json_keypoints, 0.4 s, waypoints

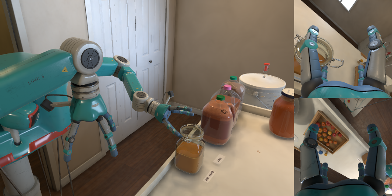R 416 51 392, 0 0 -100, 0 100 0, 126, tips 0 -73 123, 72 0 123, 0 72 123, -72 0 123. L 464 471 248, 97 10 -23, 23 -8 97, 126, tips 0 73 123, 73 0 123, 0 -74 123, -73 0 123. Camera 789 -235 720, -53 73 -43, 81 58 0
{"right": {"points": [416.1, 51.1, 511.8, 415.9, -22.0, 391.8, 415.9, 124.1, 391.8], "thumb": [0.0, -72.5, 123.2], "index": [72.4, 0.0, 123.3], "middle": [0.0, 72.4, 123.3], "ring": [-72.4, 0.0, 123.3]}, "left": {"points": [347.5, 459.5, 275.3, 480.9, 465.7, 319.1, 446.8, 477.0, 177.5], "thumb": [0.0, 72.6, 123.2], "index": [73.0, 0.0, 123.2], "middle": [0.0, -73.6, 122.5], "ring": [-72.8, 0.0, 123.1]}}

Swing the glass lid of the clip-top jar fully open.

{"right": {"points": [416.1, 51.1, 511.8, 416.0, -21.9, 391.8, 416.0, 124.2, 391.8]}, "left": {"points": [347.5, 461.1, 295.3, 480.9, 467.3, 338.9, 446.6, 478.4, 197.3], "thumb": [0.0, 72.7, 123.1], "index": [73.3, 0.0, 123.2], "middle": [0.0, -72.3, 123.1]}}
